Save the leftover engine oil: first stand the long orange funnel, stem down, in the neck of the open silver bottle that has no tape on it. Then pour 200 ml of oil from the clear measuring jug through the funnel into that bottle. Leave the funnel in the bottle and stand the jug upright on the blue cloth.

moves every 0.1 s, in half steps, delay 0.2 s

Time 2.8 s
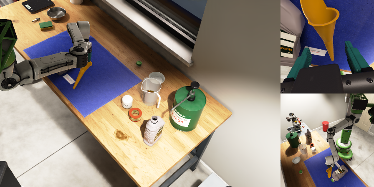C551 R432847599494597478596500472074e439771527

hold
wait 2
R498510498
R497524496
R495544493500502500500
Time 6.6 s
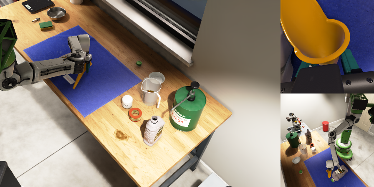C551 R430871596494598479595500470051e434784527

R502456498
R505442495e526464485
R514428484503504496500
R524426469505508493500
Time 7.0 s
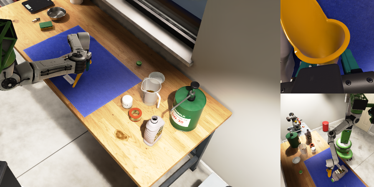C551 R430864596494598479595500470051e436782526

R539430453508512489500
R550440440508516485500
R560446429511518481500e552466410
R562448426511520481500e547464405
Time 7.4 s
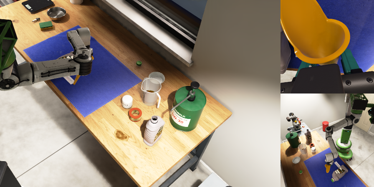C551 R436850588499599484593495464051e446773516

R565448424511520481500e541462405
R565450424511520481500
R563448424511520479500
R563448424511520479500
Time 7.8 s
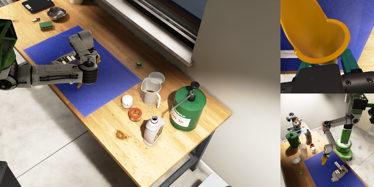C551 R450839573511599492585486450051e456766497

R565450424513520479500
R567450424513520479500e507470404
R569450424511520479500e502468409
R570450427511520477500e497472415
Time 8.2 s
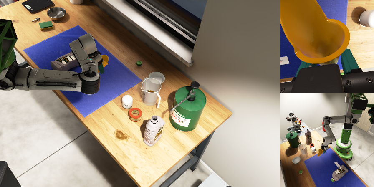C551 R463828557526597498574479436051e460760476

R570452427513520478500e491480412
R572448427513520478500e487476414
R572450425511520477500e484480421
R572450425511522475500e481484427
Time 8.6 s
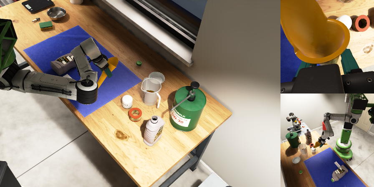C551 R478817541540591502560475424051e460755457

R570450425513522476500e479484427
R570454425513520478500
R572450425513520478500
R572446425511520475500
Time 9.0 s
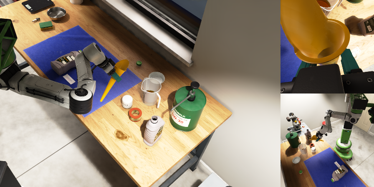C551 R495806523557582502541474413051e454751437

R570450425511520475500e473496444
R570448425513520476500e473496446
R571448423513522476500e474500452
R571450423513522476500e475502456
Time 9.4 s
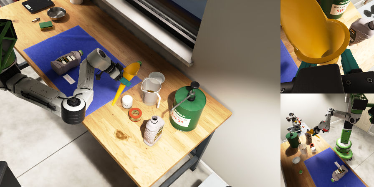C551 R508796509569572500526475407051e450750427

R570448425513520476500e477504463
R571446423511520475500e480504467
R569448422511520475500e481510473
R569450422513520476500e485514478
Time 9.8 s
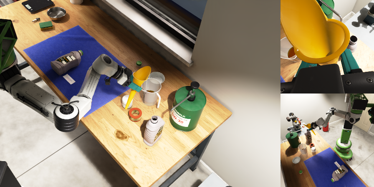C551 R523785493580560495507482402051e444750418

R569448422513520476500e486510482
R567450424513520478500e488508486
R559454433511518479500
R548462442509516481500
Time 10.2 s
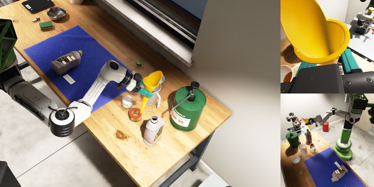C551 R538775477588546487490491401051e441752413

R534472460506510487500
R522482475503506492500
R510490487503504496500
hold
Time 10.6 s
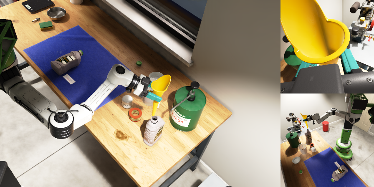C551 R547768466591537481480499402051e440754412

hold
hold
R500504500
R502510500
R502522500502498498500e495510495
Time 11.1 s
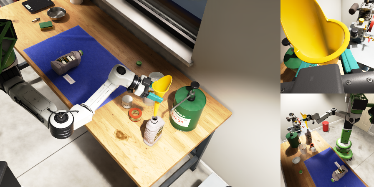C551 R548767465591536480479500402051e440754412

R502534500
R502550498502498500500
R502562500
R500570498e494542501
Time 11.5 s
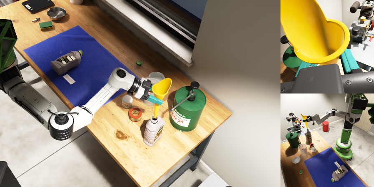C551 R548773465592536481480501402051e439757412

R498574500e494544503
R500574500e493546505
R500570500e495542507
R500558500e493536505
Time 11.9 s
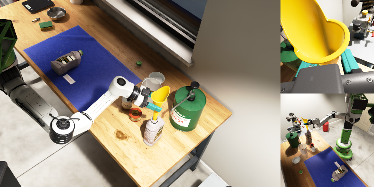C551 R548788465592536482480501402051e438766413

R500546500e495528505
R500534500502500500500e496520503
R500524500e496514501
R498518500
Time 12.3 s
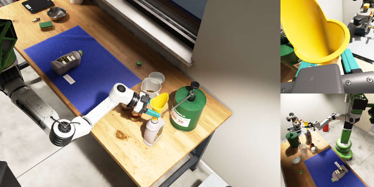C551 R549799465592536482480501402051e437774414

R498512500
R500504500
hold
hold
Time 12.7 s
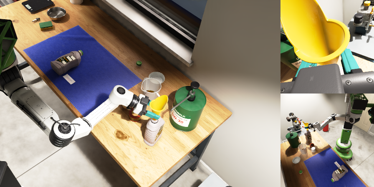C551 R548803465592536482480502402051e437776414

hold
R500500500500500500523
hold
hold
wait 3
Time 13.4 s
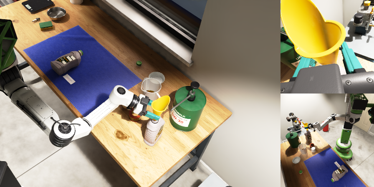C551 R549803465592536482480502402063e437776414

hold
hold
R490496501
R477494503
R461492507e486500484
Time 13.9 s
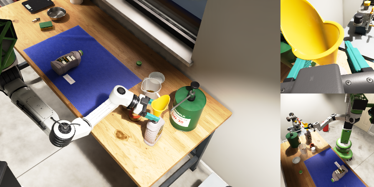C551 R549803465592536482480502402074e437776414

R446492513e483500480
R431490517500500502500e481502479
R426490523501500506500e484502484
R433498532504502513500e497498496
